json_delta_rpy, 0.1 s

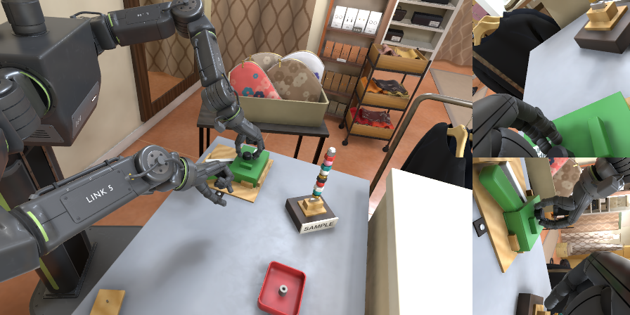R 478 -232 118, 64 -18 -75, 42 90 14, 13, tips 12 21 105, 13 58 106, 6 36 62, -8 34 55, -18 33 50. L 553 -8 58, -1 0 -100, -100 4 1, 30, tips 12 -18 104, 20 -60 105, 5 -60 105, -8 -34 55, -18 -33 49. Base. Camera 439 -676 585, 9 77 -63, 100 -6 8

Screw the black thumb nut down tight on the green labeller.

{"right": {"grip": 0.16}, "left": {"position": {"x": -0.2, "y": -0.2, "z": -0.8}, "rotation": {"roll": 0.3, "pitch": 0.1, "yaw": 10.5}}}
